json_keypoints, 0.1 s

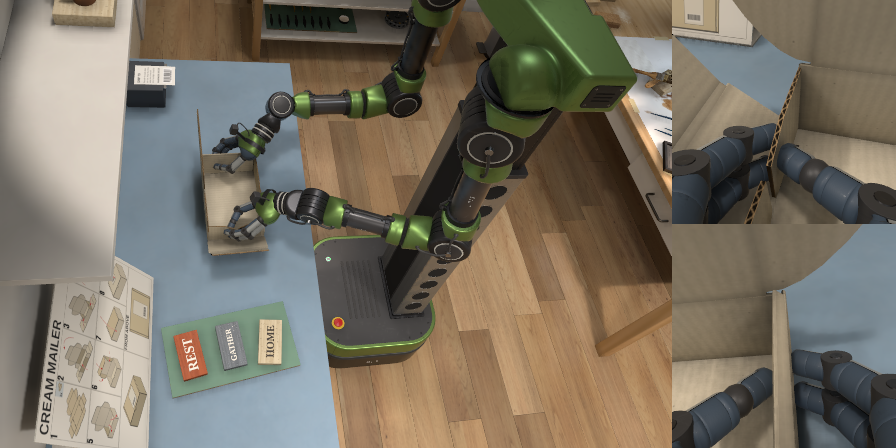R 571 -125 43, 79 5 -61, 7 -100 0, 7, tips 0 -13 143, 12 11 143, -12 11 144. L 544 96 46, 83 25 -49, 23 -97 -10, 0, tips 0 3 142, 12 -10 147, -12 -11 147. Base. Camera 587 846 1313, -21 -50 -84, -98 14 17
{"right": {"points": [476.2, -131.6, 117.0, 569.8, -111.8, 43.4, 571.6, -138.6, 43.4], "thumb": [0.0, -12.8, 143.2], "index": [11.5, 11.1, 143.5], "middle": [-11.5, 11.1, 144.0]}, "left": {"points": [444.4, 66.3, 105.4, 546.8, 86.4, 45.1, 542.2, 105.7, 47.1], "thumb": [0.0, 3.1, 142.1], "index": [11.5, -9.6, 147.3], "middle": [-11.5, -10.6, 146.8]}, "base": [0.0, 0.0, 0.000]}

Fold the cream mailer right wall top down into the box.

{"right": {"points": [475.9, -131.4, 95.8, 569.6, -116.8, 21.6, 570.6, -136.8, 21.7], "thumb": [0.0, 5.0, 135.1], "index": [11.5, -3.7, 136.8], "middle": [-11.5, -1.7, 139.1]}, "left": {"points": [446.5, 66.7, 97.2, 548.5, 87.3, 36.6, 543.9, 106.7, 38.7], "thumb": [0.0, -12.6, 133.7], "index": [11.5, 9.9, 138.6], "middle": [-11.5, 7.7, 138.3]}}
